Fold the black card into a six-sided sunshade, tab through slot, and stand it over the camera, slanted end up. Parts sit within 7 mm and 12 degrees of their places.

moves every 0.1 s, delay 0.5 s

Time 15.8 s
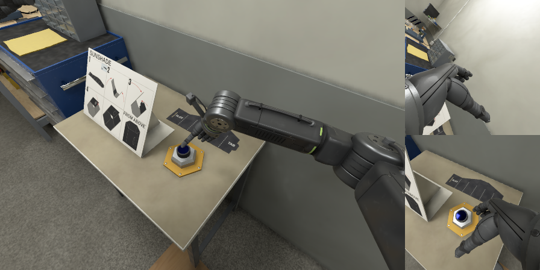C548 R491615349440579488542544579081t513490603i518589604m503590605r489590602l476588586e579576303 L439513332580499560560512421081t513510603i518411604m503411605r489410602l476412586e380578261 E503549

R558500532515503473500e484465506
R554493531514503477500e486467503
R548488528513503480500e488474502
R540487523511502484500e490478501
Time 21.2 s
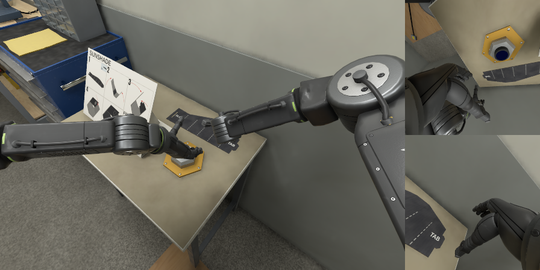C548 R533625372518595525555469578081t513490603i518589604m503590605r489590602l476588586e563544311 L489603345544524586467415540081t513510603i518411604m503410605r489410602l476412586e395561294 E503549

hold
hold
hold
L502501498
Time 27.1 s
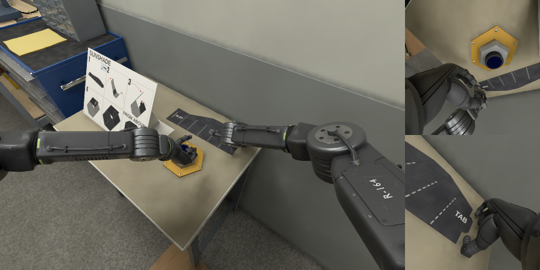C548 R534657375500600500558500582033t513508592i513570592m505537563r492534556l482533550e564574307 L490621351552524582483409538031t513483605i520439605m505439605r492466556l482467550e400566298 E503549

hold
Ri500499501
hold
R499503500
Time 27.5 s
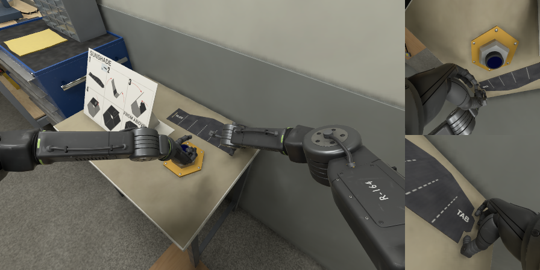C548 R534658376500600500558500582033t513508591i513571592m505537563r492534556l482533550e563575307 L490621352552524582482409538031t513483605i520439605m505439605r492466556l482467550e401566298 E503549

R498501501
R496501503
R494501504
R494501503i500500501
Rt501500501
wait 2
Rt501500500i500501500
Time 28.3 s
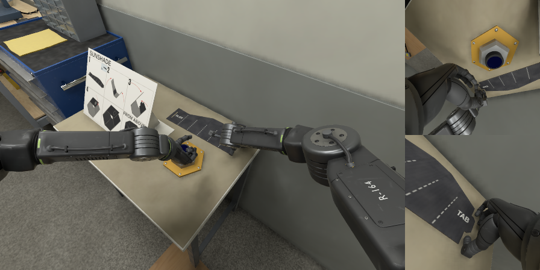C548 R534658376500600500558500581033t512508591i513570592m505537563r492534556l482533550e562575307 L490621352552524582483409538031t513483605i520439605m505439605r492466556l482467550e400566298 E503549

hold
Rt501503499i500498499
Rt501505499i501495499
R500501499
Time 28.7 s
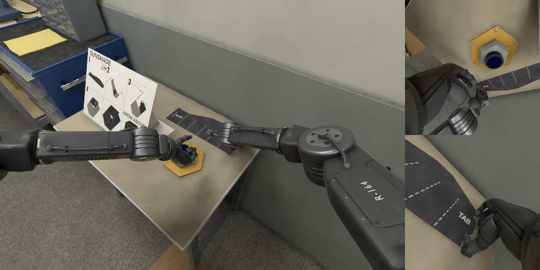C548 R532658377500600500558500582032t512508592i512570593m505537563r492534556l482533550e560576307 L490621352552524582483409538031t513483605i520439605m505439605r492466556l482467550e400566298 E503549

Ri501495500
Rt501504500i501495500
Ri500495500
Rt500503500i500497500
Rt500501500i500501500
Rt500500499i501497499m500500499
Rt500503499i501494498m500500497r500500498l501500498
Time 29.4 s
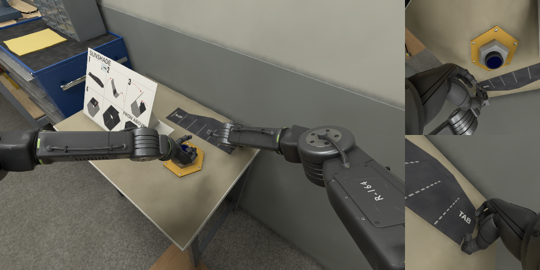C548 R532658377500600500558500582025t513513591i513565591m505537563r492534556l482533550e560576307 L490621351552524582483409538031t513483605i520439605m505439605r492466556l482467550e400566298 E503549

hold
Rt500505499i501494499m500500497r500500497
Rm500500497l501500498
Ri501493498r500500498
Rm500500497r500500498l500500498
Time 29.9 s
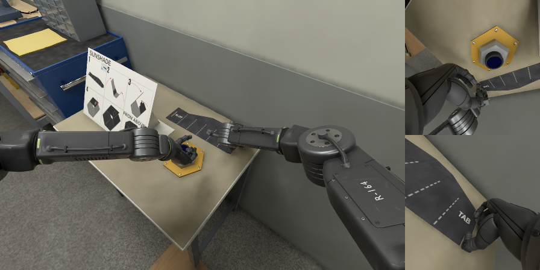C548 R532658377500600500558500582022t514515591i514562591m505537562r492534556l482533550e560576307 L490621351552524582483409538031t513483605i520439605m505439605r492466556l482467550e400566298 E503549

hold
Rm500500498r500500498l500500498
Rm500500498r500500498
hold
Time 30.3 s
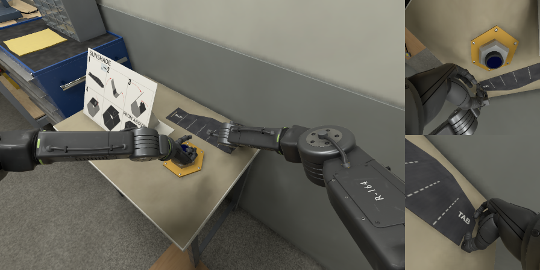C548 R532658377500600500558500582022t514515591i514561592m505537558r492534553l483533548e560576307 L490621351552524582483409538031t513483605i520439605m505439605r492466556l482467550e400566298 E503549

Rm500500498r500501498l500501498
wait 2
R502497498500500499500 Lt500496500i500502500m500501500
R503491497499500498500m500501499r499501499l500501499 Lt500489498i500505499m500505499r500500498l500500499
R506482496498500497500 Lt500496500i500502500m500502500r500500499l500500499
R508474494496500495500 L501501499t500501500l501500500
R510466492495500493500e512472506 L502502501r500500501l500500501
R512461491494500492500e513468506 L505505505i500499500
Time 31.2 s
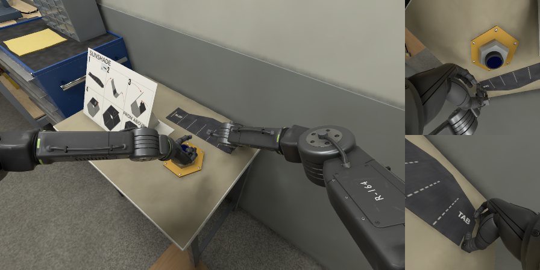C548 R532658377500600500558500582022t514515591i514561592m505537553r492534548l482534543e560576307 L490621351552524582483409538031t513483605i520439605m505439605r492466556l482467550e400566298 E503549

R512460490494500492500e511468506 L510509512
R512462491494500492500e508467505 L515515519t500501500
R511465492494500493500e505467504 L521520526
R510468492494500493500e504468502 L525524532
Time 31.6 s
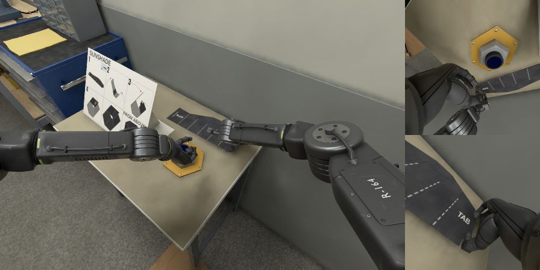C548 R534654376503600498558500582022t514515591i514561592m505538552r491535547l482535543e563573307 L490621351552524582482409538023t513477604i520442605m505441605r492466555l482467549e400566298 E503549

R509470492495500494500e501470503 L527526535
R509472493495500494500e499470502 L527526534500499500500
R508476493496501494500e498474501 L524523530
R506480494496501495500 L519518524
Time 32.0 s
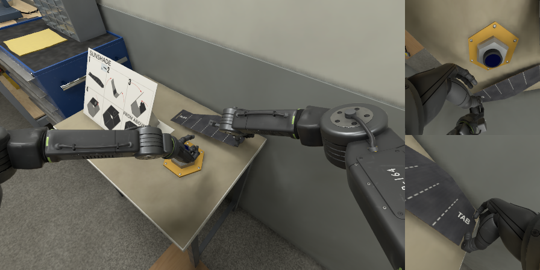C548 R537641373511599493558499582022t514515591i514561592m505538552r491535547l482535543e567563309 L492624355552524582483409538026t513480604i520441605m505441605r492466556l482467550e404567300 E503549

R504487496 L512512515
hold
hold
L501501500
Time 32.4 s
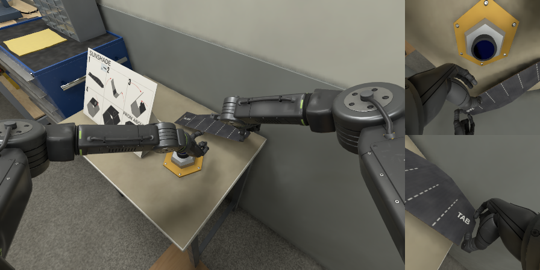C548 R540631371518598488558500582022t514515591i514561592m505538552r491535547l482535543e568553310 L500632366552525582483409539027t513480604i520441605m505441605r492466556l482467550e416571306 E503549

hold
hold
hold
hold
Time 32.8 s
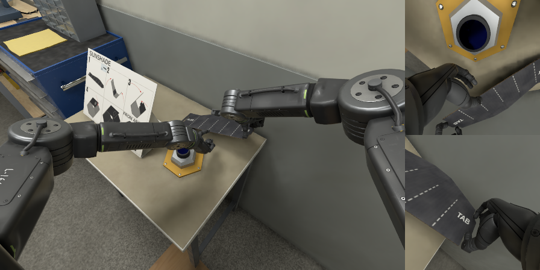C548 R542626369522596484558500581022t514515591i514561592m505538552r491535547l482535543e568549310 L505636372552524582482409538027t513480604i520441605m505441605r492466556l482467550e424573309 E503549

hold
hold
R500500499
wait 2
L502501502t500497500i500501500m500501500
L505503505t501489498i500505499m500505499r500500498l501500499
L508504510t500496500i500502500m500502500r500500499
L510505513t501489497i499506499m500506498r500500498l500500498
L511505516t499505501i500499500m500499500r500500501l500500501
L511505516l500500501
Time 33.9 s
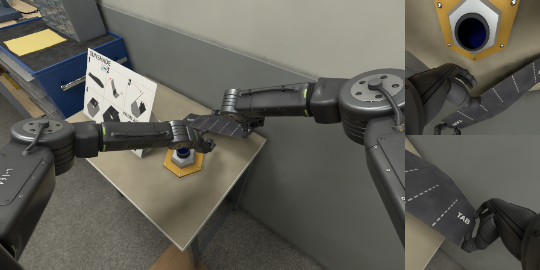C548 R542626369522596484558500581022t514515591i514561592m505538552r491535547l482535543e568549310 L505637373552524582482409538027t513480604i520441605m505441605r492466556l482467550e424573309 E503549

L510505514i501497501
L508504511
L505503507
hold
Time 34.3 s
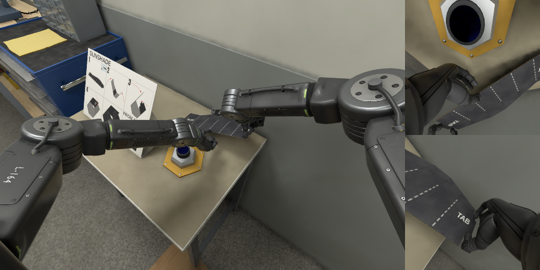C548 R542626369522596484558500581022t514515591i514561592m505538552r491535547l482535543e568549310 L507637376552524582482409538016t513473603i519445605m505445605r492466554l482467549e428573310 E503549

hold
hold
hold
hold
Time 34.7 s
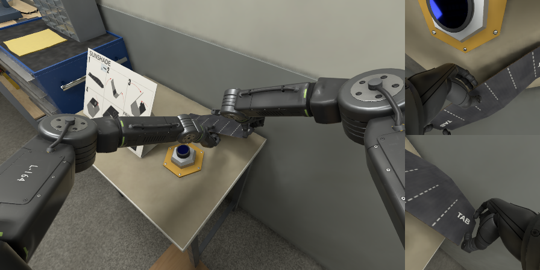C548 R542626369522596484558500581022t514515591i514561592m505538552r491535547l482535543e568549310 L511639381552524582482409538022t512478604i520443606m505443605r492466556l482467550e434573311 E503549

hold
hold
L499500498
hold
hold
L500501498
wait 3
Lt500494500i500506500m500504501
hold
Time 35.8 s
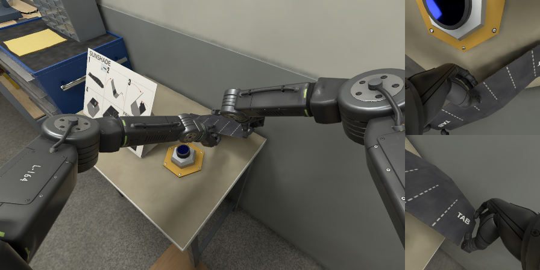C548 R542626369522596484558500581022t514515591i514561592m505538552r491535547l482535543e568549310 L511639382552524582482409538022t512478604i520443606m505443605r492466556l482467550e436573312 E503549

Li500506500m500505500
Lt500495500i500506500m500506500
Lt500496500i500506500m500506500
Lt500496500i500507500m500505500
Lt500495500i500506500m500506500
Lt500495500m500506500
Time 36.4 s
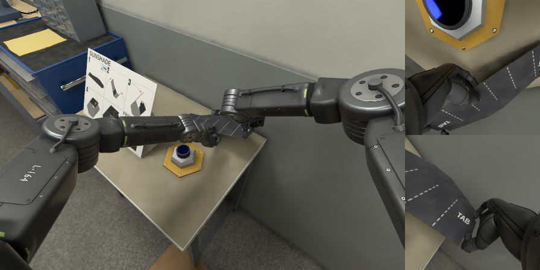C548 R542626369522596484558500581022t514515591i514561592m505538552r491535547l482535543e568549310 L511640382552524582482409538014t512474604i520448606m505447606r492466556l482467550e436573312 E503549

Lt500497500i499503499m500503500
Lt502486494i497509496m499505496r500500499l500500499
Lt504472485i495515493m499510492r500500497l500500498
Lt506463476i494518490m499514489
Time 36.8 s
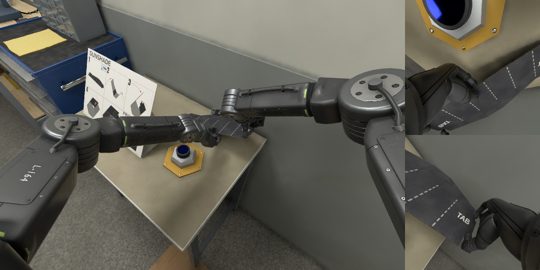C548 R542626369522596484558500581022t514515591i514561592m505538552r491535547l482535543e568549310 L511639382552524582482409538003t512469605i521455606m505453606r492466556l482467550e436573312 E503549

Lt506464477i495517491m499513491l501500498
Lt506465478i493518490m500515491r500500498l501499498
L500500499t505466480i493519490r500500498
Li494520490r500500498l500500498
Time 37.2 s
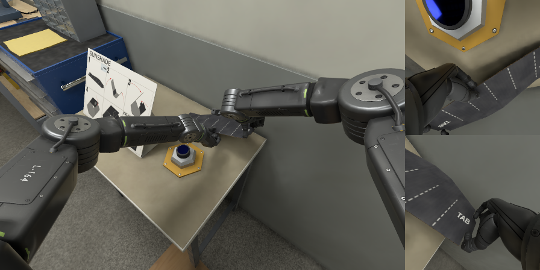C548 R542626369522596484558500581022t514515591i514561592m505538552r491535547l482535543e568549310 L511639382552524582482409538000t512468605i520458605m505458605r492466555l482467550e436573312 E503549

hold
Lt506466479r500500498l500500498
hold
hold
Rt500503499i500497499 Lr500499498l500499498
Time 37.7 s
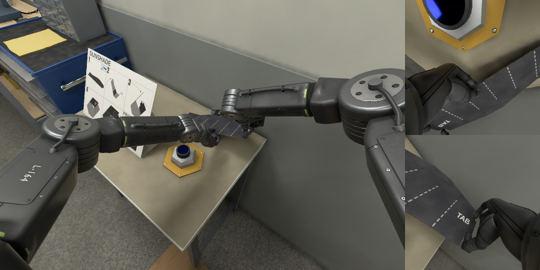C548 R542626369522596484558500581022t514515591i514561592m505538552r491535547l482535543e568549310 L511640382552524582482409538000t512466604i520458606m505457604r492466552l483466547e436574312 E503549

Rt500501500i500499500
Rt500499500i500501500
Rt499495500i499506500m500499502r500500501l500500501
Rt499491502i499511501m500500505l500499504 Lr499499499
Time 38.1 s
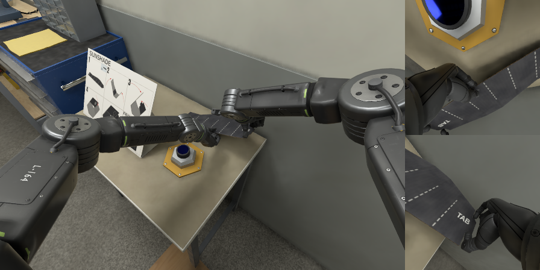C548 R542626369522596484558500581022t514515591i514562592m505538552r491535547l482535543e568549310 L511639382552524582482409538000t512466604i520458606m504457604r492466549l482466545e436573312 E503549

Rt499491504i499511504m500500506r500499505
Rm500500505r500499504
Ri500503502m500500504l501498503
Rm500499504r500500502l501499503
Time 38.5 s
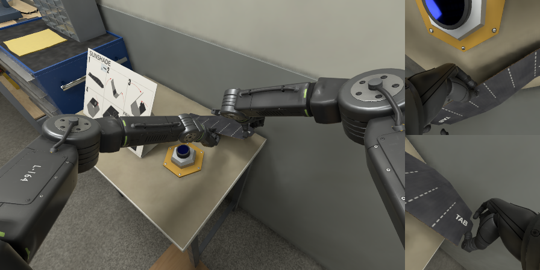C548 R542626369522596484558500581022t514515591i514561592m505538552r491535547l482535543e568549310 L511639382552524582482409538000t512466604i520458605m504457604r492465548l482465543e436573312 E503549

hold
Rr500500502
R500499498r500500502l500500501e498494500
R502495497e498488500
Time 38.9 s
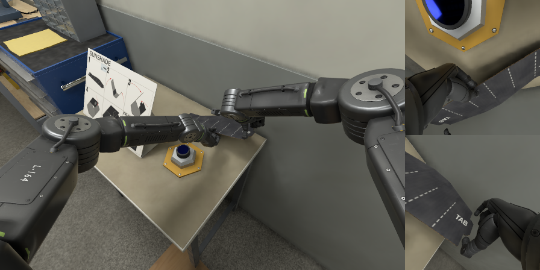C548 R542626369522596484558500581037t513506595i513573596m505537559r491534552l482534547e568549310 L511639382552524582482409538000t512466604i520458605m504457604r491465547l482465543e436573312 E503549

R506489494e503480498
R509485492r500500501
R511483491
R509486493500500500500e508482496
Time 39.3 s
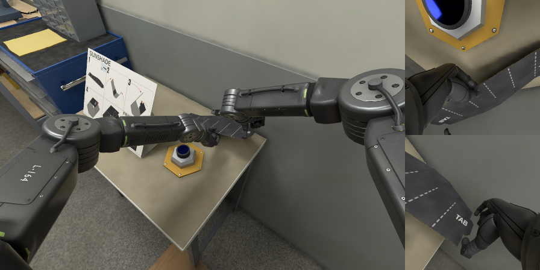C548 R542626369522596484558500581037t513505595i513573596m505536562r491534554l482533549e568549310 L511639382552524582482409538000t512466604i520458605m504457604r491465547l482465543e436573312 E503549

R506491495e503487498
Lt505465478m499514491r500499500
hold
hold
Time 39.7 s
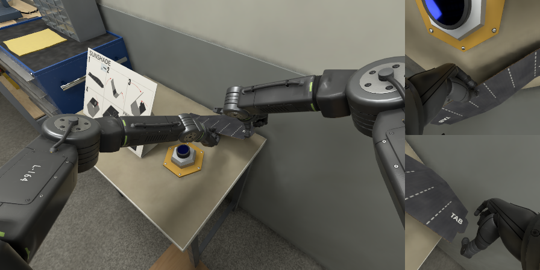C548 R544623368522596484558500581037t512505595i513573596m505536562r491534555l482532550e569544309 L511639382552524582482409538000t512466604i520458605m504457604r491465547l482465543e436573312 E503549

R500500499
hold
Ri500500501m500500501
Rt501497504i501504505m500501510
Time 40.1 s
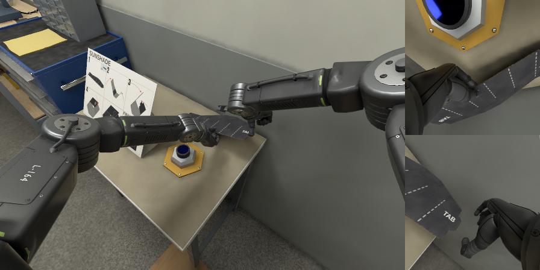C548 R546620367522596484558500581037t512505595i513573596m505536562r491534555l482532550e571540309 L511639382552524582482409538000t512466604i520458605m505457604r491464547l482465543e436573312 E503549

Rt501491508i504510508m499512529
Rt500487508i506513507m499531539
Rt501489504i505510503m500549531
Rt500494501i504504501m501537515
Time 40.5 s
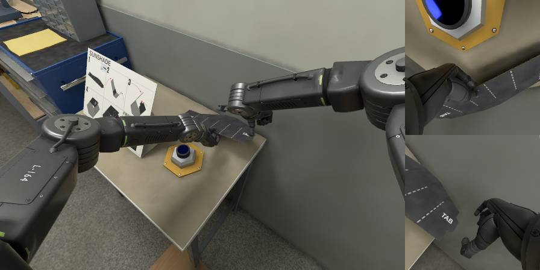C548 R546620366522596484558500581037t512505595i513573596m505536562r491534555l482532550e571540309 L511639382552525582482409538000t511466604i520459605m506457605r491464547l482465543e436573312 E503549

Rt500497500i502501500m501524502
Rm501510499
hold
Rt499501500i500498501m500499500 L500500498
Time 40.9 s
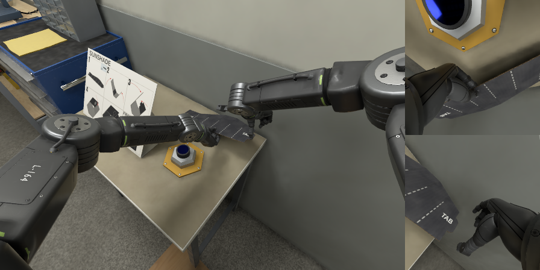C548 R546619367522596484558500581056t513497603i516584604m504547591r491534555l482532550e571540309 L511639382552524582482409538000t511466604i520459605m506457605r491464547l482465543e436573312 E503549

R500492499500500502500t499506501i500490501m500492500 L500496497501501500500t507465478i494518490
R500480500500501505500t500511501i500485501m500488500 L499489496502501500500
R500463502501503509500t500515501m500488500e513476492 L498480494504502500500
R500450503501504512500t500512500i500490500m500488500e514465488 L497472492506503500500
